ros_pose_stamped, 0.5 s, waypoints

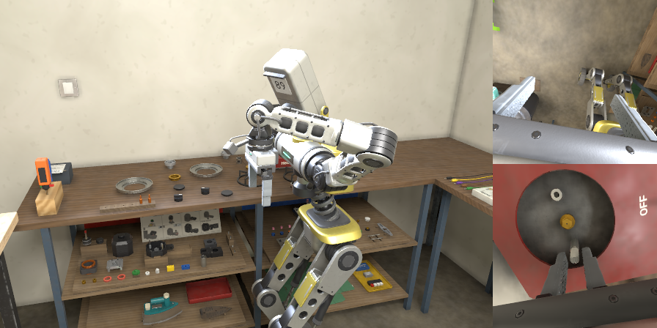R -113 -759 79, 0 0 -100, 6 100 0, 22. L 321 346 344, 0 0 -100, 0 -100 0, 110. Base. Camera 612 1277 789, -25 -90 -35, -96 26 1
right_pose: {position: {x: -0.1128, y: -0.7587, z: 0.0786}, orientation: {x: -0.030, y: -1.000, z: -0.001, w: 0.000}}
right_gripper: {position: 0.0224}
left_pose: {position: {x: 0.3208, y: 0.3456, z: 0.3444}, orientation: {x: -1.000, y: -0.001, z: 0.000, w: 0.000}}
left_gripper: {position: 0.1100}
base: {forward: 0.0000, left: 0.0000, turn_left: 0.000}

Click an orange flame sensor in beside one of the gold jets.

right_pose: {position: {x: -0.0560, y: -0.7257, z: 0.1170}, orientation: {x: 0.002, y: -1.000, z: 0.000, w: 0.001}}
left_pose: {position: {x: 0.3209, y: 0.3460, z: 0.3441}, orientation: {x: -1.000, y: -0.001, z: 0.000, w: 0.000}}
